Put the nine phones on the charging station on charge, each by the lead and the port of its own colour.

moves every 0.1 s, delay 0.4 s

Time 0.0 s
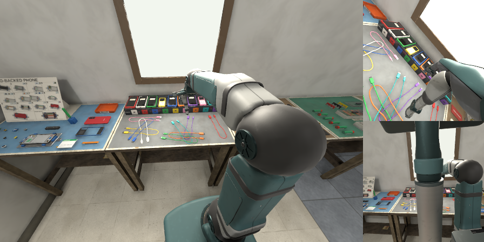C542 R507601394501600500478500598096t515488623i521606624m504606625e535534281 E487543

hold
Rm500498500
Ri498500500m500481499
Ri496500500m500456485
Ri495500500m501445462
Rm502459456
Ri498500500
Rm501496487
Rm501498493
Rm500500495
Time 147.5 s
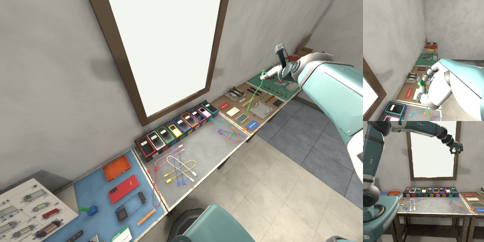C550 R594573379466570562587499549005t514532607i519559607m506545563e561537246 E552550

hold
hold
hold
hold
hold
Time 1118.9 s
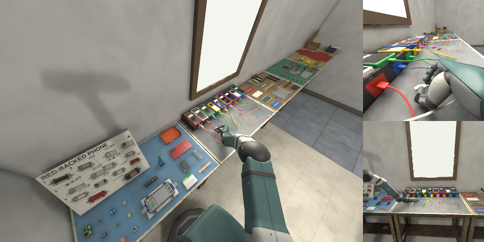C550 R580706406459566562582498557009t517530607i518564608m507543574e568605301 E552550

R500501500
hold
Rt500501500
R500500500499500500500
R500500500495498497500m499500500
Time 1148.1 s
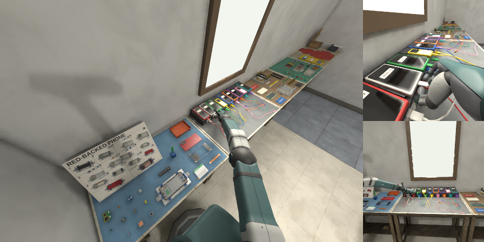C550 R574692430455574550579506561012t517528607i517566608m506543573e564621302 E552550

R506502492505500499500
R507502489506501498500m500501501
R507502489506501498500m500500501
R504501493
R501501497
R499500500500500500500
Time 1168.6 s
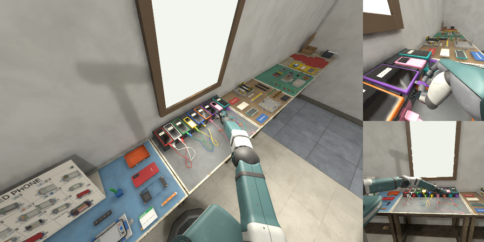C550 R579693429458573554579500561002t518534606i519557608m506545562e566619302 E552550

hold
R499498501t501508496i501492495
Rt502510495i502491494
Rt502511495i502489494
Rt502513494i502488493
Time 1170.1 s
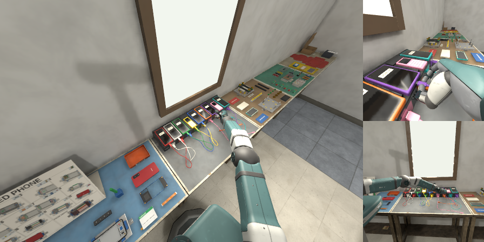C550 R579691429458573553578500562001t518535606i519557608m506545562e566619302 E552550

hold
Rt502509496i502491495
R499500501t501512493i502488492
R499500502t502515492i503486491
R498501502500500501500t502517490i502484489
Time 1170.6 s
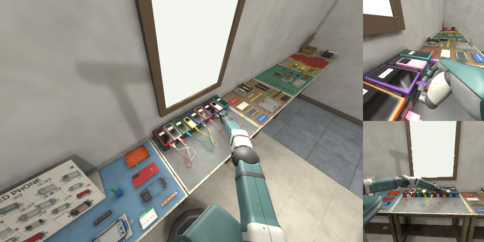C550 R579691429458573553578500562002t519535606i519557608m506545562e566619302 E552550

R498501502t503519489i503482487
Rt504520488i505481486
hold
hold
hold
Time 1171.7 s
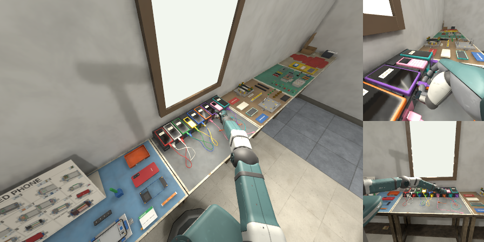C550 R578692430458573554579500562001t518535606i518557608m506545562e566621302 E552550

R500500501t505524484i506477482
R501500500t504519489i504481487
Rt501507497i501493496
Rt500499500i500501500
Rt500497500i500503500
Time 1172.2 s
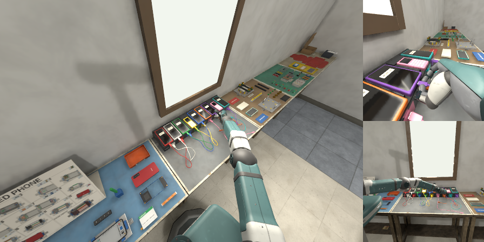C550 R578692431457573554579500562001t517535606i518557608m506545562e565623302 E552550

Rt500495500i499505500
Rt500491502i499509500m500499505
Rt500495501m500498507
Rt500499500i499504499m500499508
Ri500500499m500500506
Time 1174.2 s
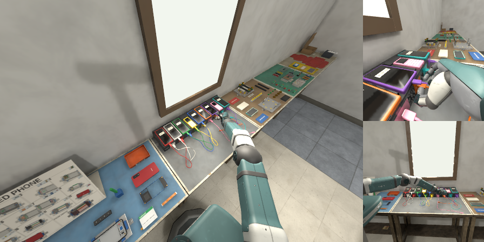C550 R581693426459571557580498560013t517528606i517567608m506544576e567614302 E552550

Ri500495500m500500499
Rt500502500i500495500
Ri501495500
Rt500501500i501495500
Rt500502500
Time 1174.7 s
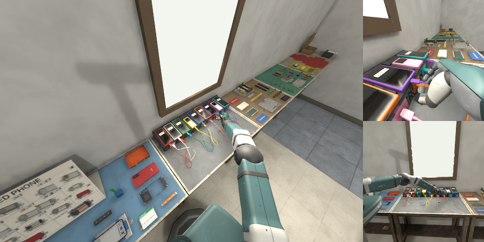C550 R581693426459571557580498560006t518532606i518562608m506544574e567614302 E552550

Rt500503500
Rt500503500
Rt500500499i500497498
Rt500502500i500500499
Rt500500499i500497499
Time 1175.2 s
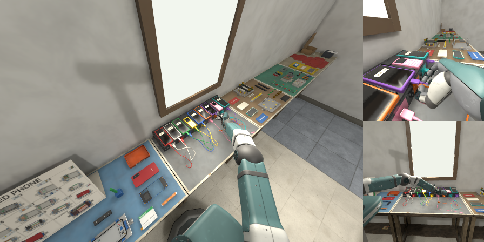C550 R581693426459571557580498560001t518535606i519557609m506544574e567614302 E552550

Rt500503498i500496498m500500498
Rt500504497i501494497m500500497
Rt500501501i500502500m500500501
hold
R500499499i499504501
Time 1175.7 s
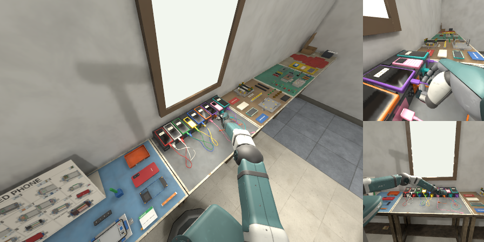C550 R581693426459571557580498560000t518537605i519554607m506544573e567614302 E552550

R499498500500500501500t500499501
R499498501i500500501
R499498501i500499500
hold
hold
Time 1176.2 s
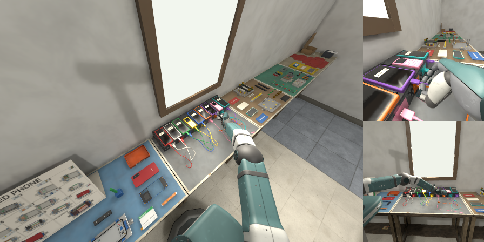C550 R581692426459571557580498560000t518538606i518557608m506544574e567614302 E552550

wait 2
R499500501
R498500503
R497500503
R497500504
R496500505
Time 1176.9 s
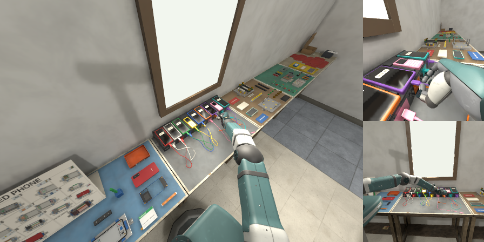C550 R580692426459571557580498560000t517537606i518557608m506544574e567614302 E552550

R495499505500499500500i500499500
R494499505t502503499i501496499m500500498
Rt502507497i501493497m500500497
R499501500500500500500t503510495i502490495m500500497 B500500500
Rm500500497
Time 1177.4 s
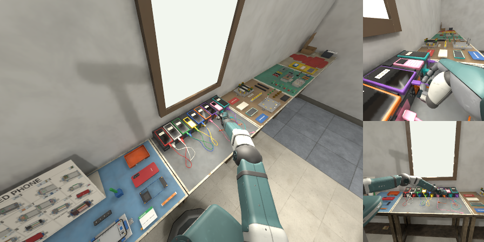C550 R580692428458570557580499560000t516538605i519556607m506544574e566616302 E552550

Rt502508496m500500497
Ri501493497m500500497
Rm500500497
Rt502508496i501493497m500500497
Rt501506498i500495499m500500497
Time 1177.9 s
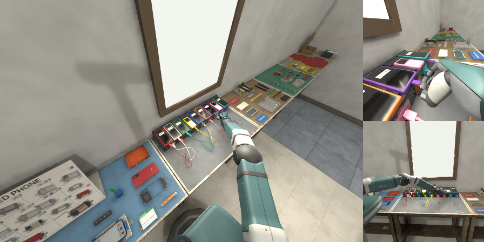C550 R580692427458570557580499560000t518542604i520552604m507544570e567615302 E552550

Rt501504498i500497499m500500497
Rt501503499i500498500m500500497
Rt501502500i500499501m500501498
R499499501t501501500
Rt500498500i499503501m500500502
Rt500492501i498510502m500499507
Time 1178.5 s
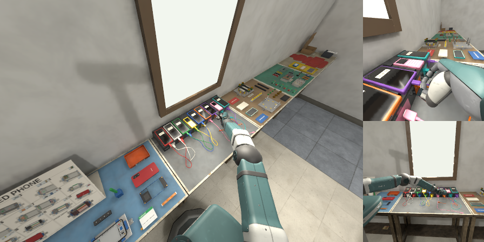C550 R580692427458570557580499560000t517541605i519552606m507544564e567615302 E552550

Rt500488501i498513501m500497508
Rt500489502i498512502m499500508
Rt501490502
Ri500502500m500501503
Rt500499500
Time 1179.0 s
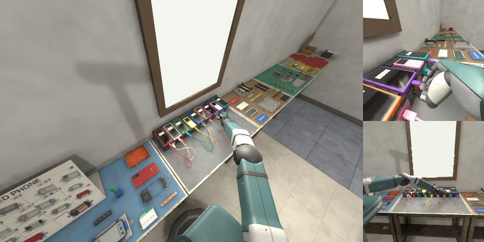C550 R580692427458570557580499560005t517533605i518562607m507542570e567615302 E552550

R502499498t500502499
R505496493m500500501
R509491488500501499500
R513485483500502499500
R514483481499501499500i500499500
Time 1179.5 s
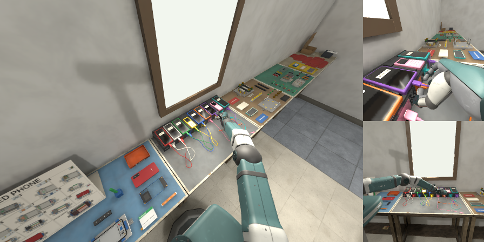C550 R580692427458570557580499560013t517527607i518566608m506543574e567615302 E552550

R512485481494498496500t500505498i500495498m500500498
R508490483489495492500t500501500i500499500m500501500
R506495485487492490500t500506498i501494497m500500498
R504498487487491490500t500499501i500501501m500500501
R503498489488490490500
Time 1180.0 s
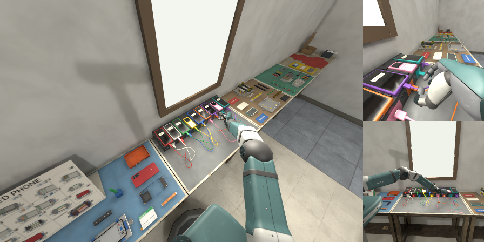C550 R586685418462575554580498560009t517530605i518564607m506543574e569600300 E552550

R502499489489489490500
R503499489490489490500
R503499490491488490500
R502500490492487490500
R501501491492487490500
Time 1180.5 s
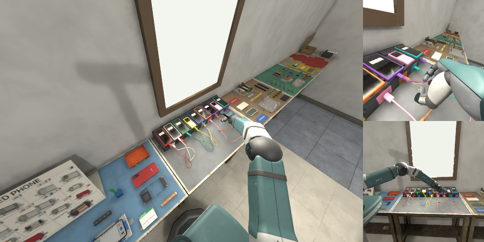C550 R588684411468589532569499572009t517530606i518564608m506543574e570594298 E552550

R501502491493487490500
R501503492494486490500
R501505493495486490500
R500506494495486490500
R500506493496485490500
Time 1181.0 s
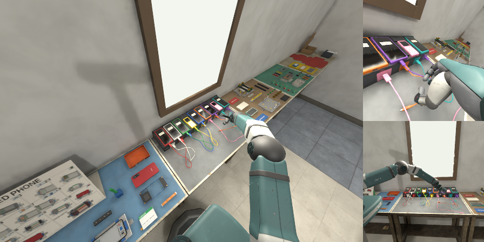C550 R589685405480597512551499586009t517530606i518564608m506543574e571592297 E552550

R500506493496485490500
R499506493497486490500
R499506493498486490500
R500506493499485489500
R500505494500487490500
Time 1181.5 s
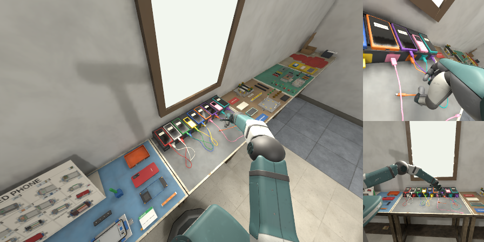C550 R590688401497600501526500596009t517530606i518564608m506543574e570592297 E552550

R500503496500492494500
hold
hold
R500502500500500500500t500501500i500499500
R498510501500497498500t500502499i500497499
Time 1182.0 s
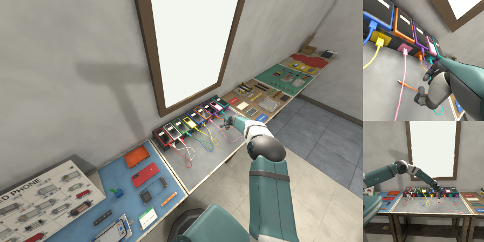C550 R591691398515599500504499600009t517530606i518564608m506543574e570590297 E552550

R497518503500493495500t501510496i502490495m500500498
R496523504501492494500t500504499i500496499m500500499
R496522505501492494500t501510496i501491496m500500497
R496519503501494496500t500496503i499504503m500500501
R497515501501497498500
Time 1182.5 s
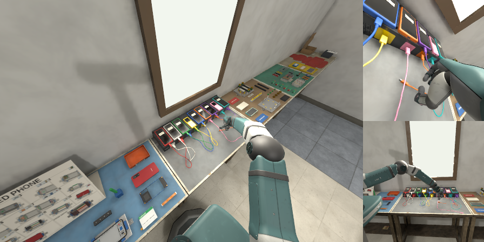C550 R590696399519598501497499600001t518535604i519558605m506543573e569593298 E552550

R497513499i499506503
R496510500500499500500
R495509499
R496506499500499500500
R498503499
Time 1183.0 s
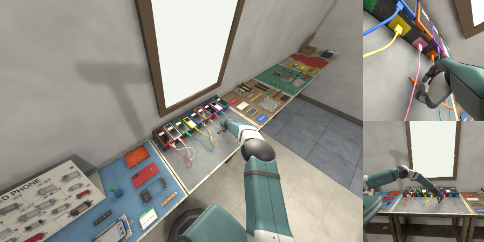C550 R589705400524597504490498600005t518533607i518561608m507543574e569601300 E552550

hold
R499500500
hold
R500499500
hold
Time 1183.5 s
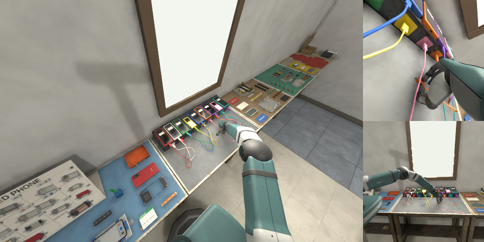C550 R587707400524597504489499599005t518532607i518561608m506543574e568602300 E552550

Rt500505500i501495500
hold
Ri500495500
Ri500495500
Rt500497500i500499500
Rt500500498i501497498
Rt500504497i501495497m500500497
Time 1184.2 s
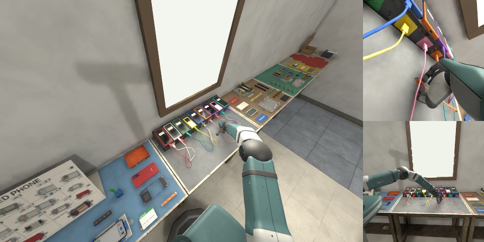C550 R587707400524597504489499599000t518536607i519557608m506543574e568602300 E552550

Rt500506497i501494497
Rm500500497
Rm500500497
Rm500500497
Rt501505498m500500497
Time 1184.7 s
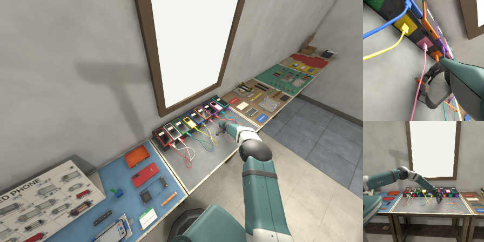C550 R587707400524597504489499599000t518536606i519554607m507543572e568602300 E552550

Rm500500497
hold
Rm500500497
R504500500m500500497
R510500501500501500500t500504498i500496498
R515500502500502500500m500501498
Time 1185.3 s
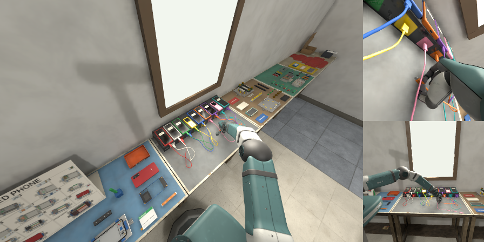C550 R587707400524597504489499599000t518536606i519554607m507544567e568602300 E552550

R516500502500503500500t500503499i501497499m500501499
R516500501m500501500
R516500501501502500500m500500501
R513500499501502500500m500500502
R508501496
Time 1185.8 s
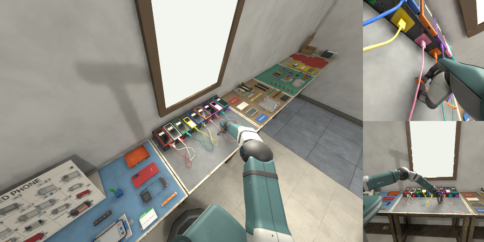C550 R591707401524597503491499600000t518536606i519554608m507544563e570604300 E552550

R503502494
R501502493m500500501
R501502494
hold
R501502499
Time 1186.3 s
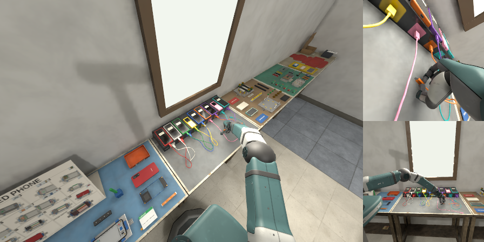C550 R597707400524597503494498600000t518536606i519554608m507544565e572604300 E552550

hold
hold
Rt500501499i500499499
Rt500500501i500499500
Rt500498500i500502500
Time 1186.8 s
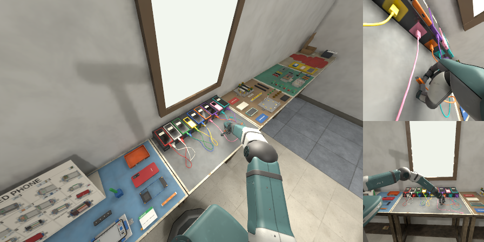C550 R597707398524597503494498600000t518536606i519554608m507544565e573603300 E552550

Rt500495501i500504500
Rt500493500i499510500m500500502
R500501500500500500500t500494500i498511500m500499505
Rt500495500i498509500m500500506
Ri498506501m500500505
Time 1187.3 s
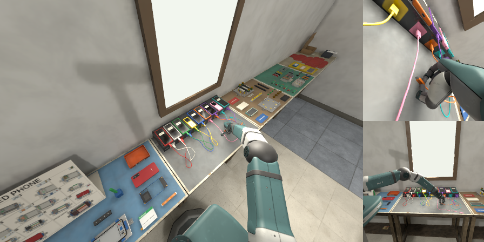C550 R598707398524597503494498600001t518534606i520556607m507544565e573603300 E552550

R500498500t500500501m500500504
R499495500t500507498i501493498m500499501
R498492500t501515494i503485493m500500497
R498491500499500500500t502522489i504479488m500500497
R498492500t500496502i499503503m500500502
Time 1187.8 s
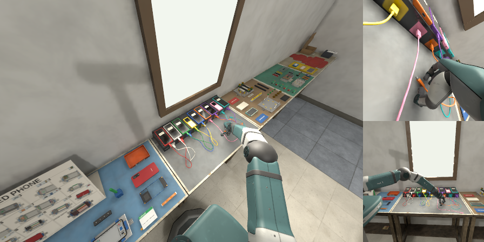C550 R597707398524597503494498600013t518528606i517567607m507544573e572603300 E552550

hold
hold
hold
hold
Ri500501500
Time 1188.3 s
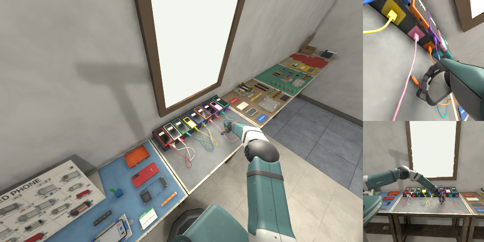C550 R596704398524597503494499600001t518535604i519559606m507543573e572600299 E552550

hold
hold
hold
hold
hold
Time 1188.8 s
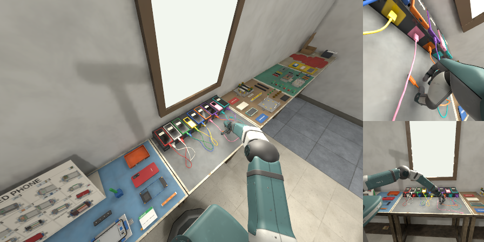C550 R596704398524597503494499600008t518530606i518563608m507543574e572600299 E552550

hold
hold
hold
hold
hold
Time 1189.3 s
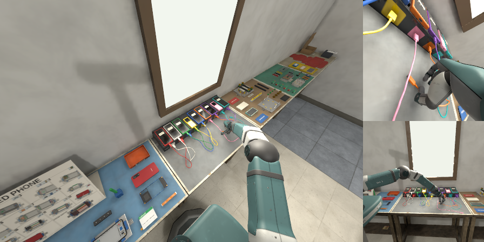C550 R596704398524597503494499600008t518530606i518564608m507543574e572600299 E552550

hold
R495501498500501501500
R491502496500502502500
R489503496500502502500
R491504497500501502500
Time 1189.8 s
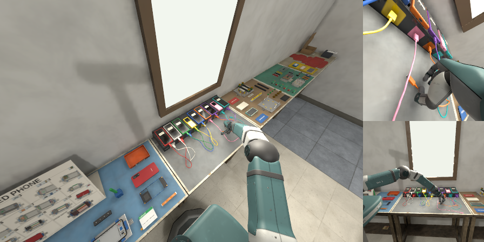C550 R596704398524597503494499600008t518530606i518564608m507543574e572600299 E552550

R494505498
R497505499
R498505500
R499505500
R499503500
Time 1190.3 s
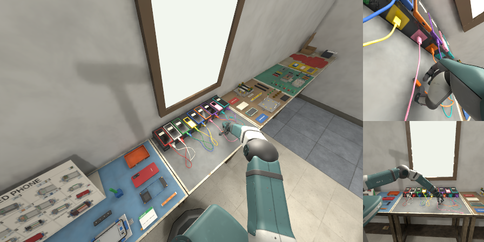C550 R592706397521598502496499600008t518530606i518564608m507543574e570600299 E552550

hold
hold
hold
Rt500505500i500496500
hold
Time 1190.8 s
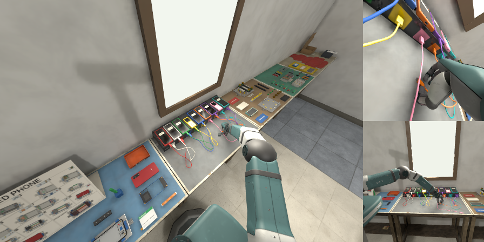C550 R592708397521598502496498600008t518530606i518563607m507543574e570601300 E552550

Ri500495500
Ri500496501
Rt500497500i500496501
R500504499t500500499i500498499
R501506499t501504497i501496497m500500497
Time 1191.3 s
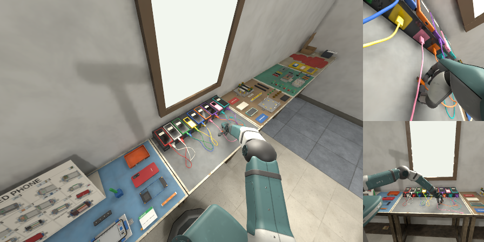C550 R591708397521598502496498600002t518535606i518560607m507543574e570601300 E552550

R501507499t501509496i501494496
R500507499m500500497
R500507498t501508497i501493498m500500497
Rm500500497
R500508498m500500497
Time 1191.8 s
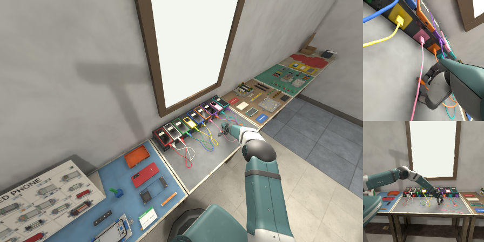C550 R592708397521598503496498600002t518534605i519558606m507543571e570601300 E552550

hold
Ri501492497m500500497
hold
Rm500500497
hold
R501501500499501501500
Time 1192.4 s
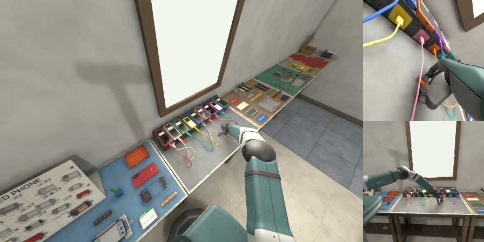C550 R591708398521598503496497600002t517534605i519558606m507544567e570601300 E552550

R503502499499503502500m500501498
R505502499499507505500
R506502499499511508500
R505502501499513510500t501509496
R505502501500515511500
R505502501501516511500
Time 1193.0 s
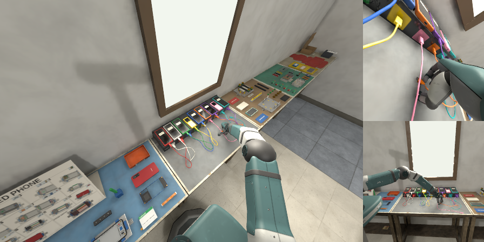C550 R592708397518598502499498600002t518534606i518558607m507544563e571601300 E552550

R505502501502516511500
R504502501503515510500
R504502501504515510500
R503502502504515511500
R503502502505516511500
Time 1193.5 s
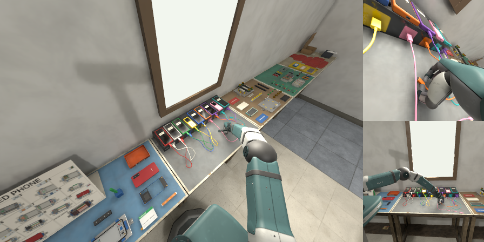C550 R593708397500600500524500597001t518535605i519557607m507545562e572603300 E552550

R502502502506515510500
R502502501506515510500
R502502501507514510500
R502502501508514510500
R502502502508514510500
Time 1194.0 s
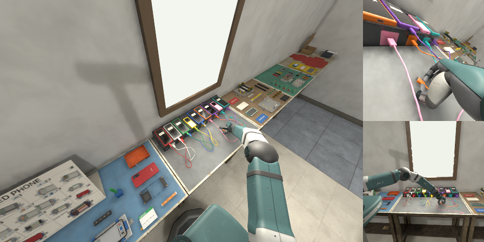C550 R593708399483598510549499587001t518535605i519557607m507545562e573603299 E552550

R501502502509513510500
R501502502510513510500
R500502502511512510500
R500503502512511510500
R500503502513511510500
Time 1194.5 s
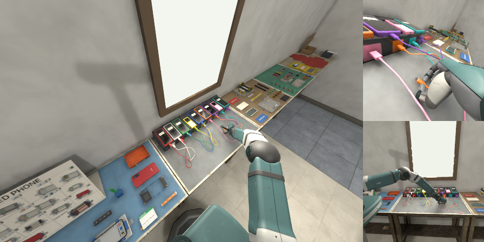C550 R593708400470590531571499571000t518535605i519557607m507545562e574602299 E552550

R501503503514510509500
R501503503514509509500
R500504502512507507500
R500506502508504505500
R500507502
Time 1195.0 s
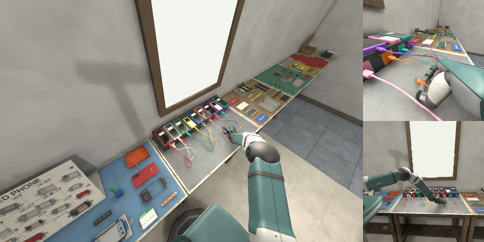C550 R593708402464575556583498555000t518536605i519557607m507545562e574604299 E552550

hold
hold
hold
hold
hold
